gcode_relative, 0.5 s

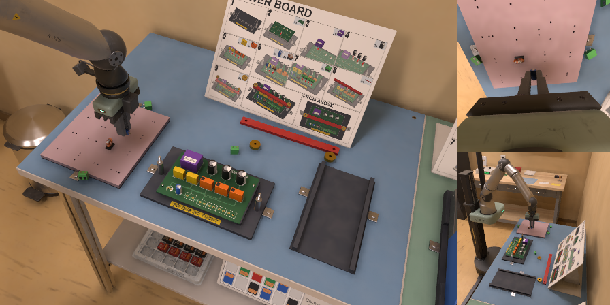R 529 -152 49, 2 0 -100, 100 3 2, 11. Base. Camera -4 -616 760, 61 22 -76, 40 -91 6

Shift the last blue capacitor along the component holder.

G91 G1 X55.5 Y1.7 Z-10.2 A0.5 B9.5 C4.0 S0.0
